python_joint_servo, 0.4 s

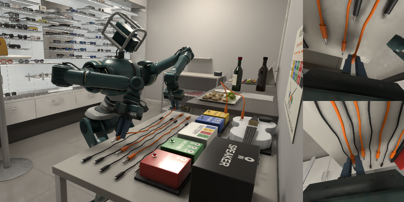R joints 104 60 -106 102 -107 100 -59, 471 -403 867, 7 -46 -89, 99 15 0, 12. L joints 120 17 -120 108 -67 90 0, 373 129 868, -8 44 -89, -98 -21 -1, 13. Torso joints 262. Base. Camera 1045 -934 1179, -61 76 -22, 77 64 4
right.servo_j([1.823, 1.046, -1.849, 1.781, -1.868, 1.746, -1.023])
right.gripper.move(0.012)
left.servo_j([2.096, 0.289, -2.095, 1.885, -1.165, 1.576, 0.008])
left.gripper.move(0.013)
torso.move(0.262)
base.move(0.000, 0.000, 0.000)

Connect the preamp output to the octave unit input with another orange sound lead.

right.servo_j([1.881, 0.935, -1.754, 1.605, -1.605, 1.780, -0.928])
right.gripper.move(0.000)
left.servo_j([2.185, 0.525, -2.051, 1.883, -1.125, 1.548, -0.012])
left.gripper.move(0.000)
